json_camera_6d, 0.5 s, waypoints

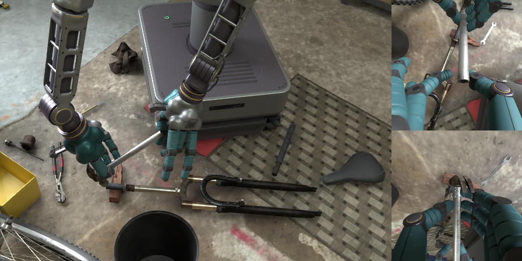R -306 122 1489, 25 53 81, -34 -74 59, 17, tips 0 -22 230, 37 20 233, 0 23 234, -37 22 233. L -114 52 1486, -41 69 60, -37 -72 58, 25, tips 0 30 231, 37 -130 229, 0 -23 233, -37 -131 229. Camera 1402, 7 -64 -76
{"right": {"position": [-0.306, 0.122, 1.489], "rotation": [-0.907, 0.420, 0.004, -0.338, -0.736, 0.586], "gripper": 0.017, "thumb": [0.000, -0.022, 0.230], "index": [0.037, 0.020, 0.233], "middle": [0.000, 0.023, 0.234], "ring": [-0.037, 0.022, 0.233]}, "left": {"position": [-0.114, 0.052, 1.486], "rotation": [-0.837, -0.018, -0.547, -0.366, -0.724, 0.585], "gripper": 0.025, "thumb": [0.000, 0.030, 0.231], "index": [0.037, -0.130, 0.229], "middle": [0.000, -0.023, 0.233], "ring": [-0.037, -0.131, 0.229]}}

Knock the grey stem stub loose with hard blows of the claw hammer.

{"right": {"position": [-0.306, 0.122, 1.489], "rotation": [-0.907, 0.420, 0.001, -0.339, -0.734, 0.589], "gripper": 0.000, "thumb": [0.000, -0.014, 0.228], "index": [0.037, 0.017, 0.233], "middle": [0.000, 0.016, 0.233], "ring": [-0.037, 0.016, 0.233]}, "left": {"position": [-0.113, 0.051, 1.485], "rotation": [-0.837, -0.018, -0.547, -0.366, -0.724, 0.584], "gripper": 0.045, "thumb": [0.000, 0.039, 0.232], "index": [0.037, -0.162, 0.208], "middle": [0.000, -0.036, 0.234], "ring": [-0.037, -0.163, 0.208]}}
